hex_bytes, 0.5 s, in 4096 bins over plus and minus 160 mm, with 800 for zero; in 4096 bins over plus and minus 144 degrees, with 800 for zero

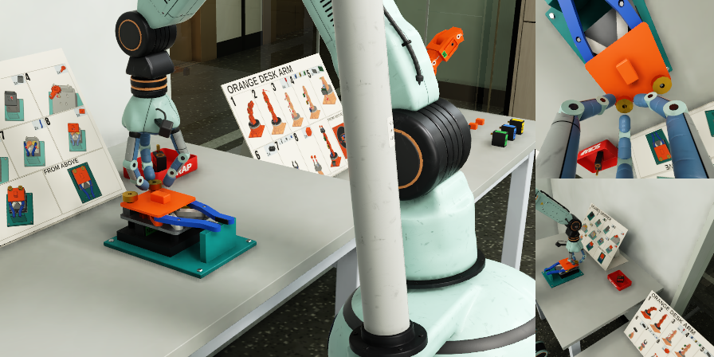R -191 499 1317, 1 100 1, -99 0 12, 31, tips 0 -23 146, 20 12 146, -21 12 146. Base. Camera 1443, 0 35 94, 100 -1 0

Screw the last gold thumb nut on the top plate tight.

8008008008017FD46FC78800800800800800800800800800800800800
